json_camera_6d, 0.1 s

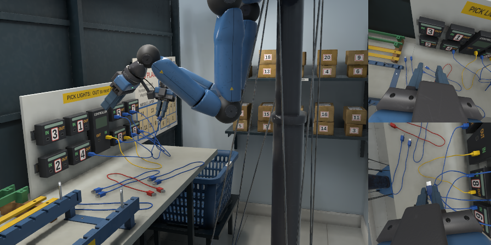R -111 -38 1670, -21 96 -18, -95 -16 26, 15. L -258 -62 1235, -64 67 37, 33 -19 92, 34. Base. Camera 495, -3 -98 -19
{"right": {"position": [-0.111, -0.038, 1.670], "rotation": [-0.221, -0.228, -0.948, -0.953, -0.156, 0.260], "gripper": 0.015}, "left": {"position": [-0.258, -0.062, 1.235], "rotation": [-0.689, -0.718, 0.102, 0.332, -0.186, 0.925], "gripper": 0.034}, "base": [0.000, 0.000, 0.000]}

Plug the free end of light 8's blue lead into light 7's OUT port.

{"right": {"position": [-0.114, -0.056, 1.682], "rotation": [-0.352, -0.257, -0.900, -0.895, -0.190, 0.404], "gripper": 0.000}, "left": {"position": [-0.258, -0.062, 1.235], "rotation": [-0.689, -0.718, 0.103, 0.332, -0.186, 0.925], "gripper": 0.034}, "base": [0.000, 0.000, 0.000]}
